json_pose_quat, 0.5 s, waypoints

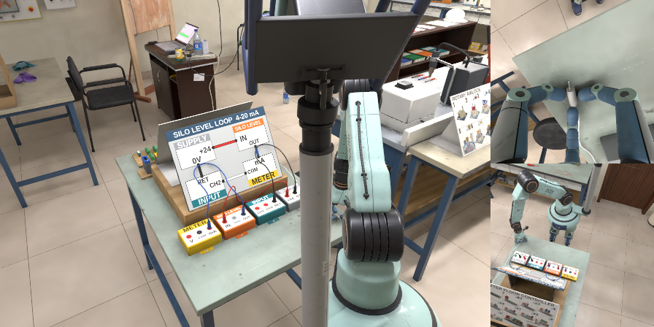R 320 -274 4, 0 1 -100, 80 60 0, 22, tips 0 -19 133, 16 10 133, -16 10 128. Base. Camera -372 534 907, 73 -42 -54, -52 -86 -2
{"arm": {"position": [0.320, -0.274, 0.004], "rotation": [0.003, -0.447, -0.895, -0.004], "gripper": 0.022, "thumb": [0.000, -0.019, 0.133], "index": [0.016, 0.010, 0.133], "middle": [-0.016, 0.010, 0.128]}, "base": [0.000, 0.000, 0.000]}

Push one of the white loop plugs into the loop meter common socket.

{"arm": {"position": [0.325, -0.274, 0.025], "rotation": [0.046, -0.370, -0.928, -0.016], "gripper": 0.023, "thumb": [0.000, -0.020, 0.132], "index": [0.017, 0.010, 0.132], "middle": [-0.016, 0.010, 0.131]}}
